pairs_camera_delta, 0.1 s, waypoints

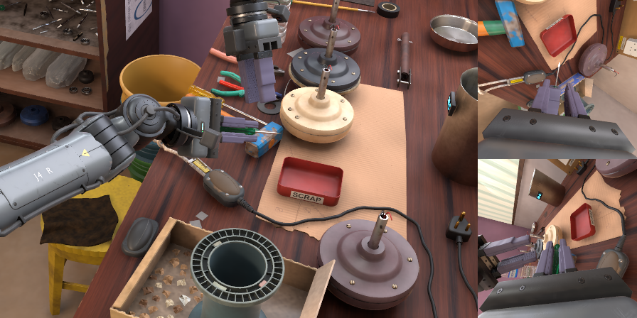R 15 -47 1019, 80 3 60, -7 100 4, 13. L 36 -110 1030, 15 97 19, 58 6 -81, 30. Camera 782, 9 -74 -66

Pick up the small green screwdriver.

R: position x=+0 y=+1 z=-2 rotation rx=+3.9 ry=-1.5 rz=+6.6 grip=-12 | L: position x=-17 y=-12 z=+5 rotation rx=+1.7 ry=+9.1 rz=+0.5 grip=+20
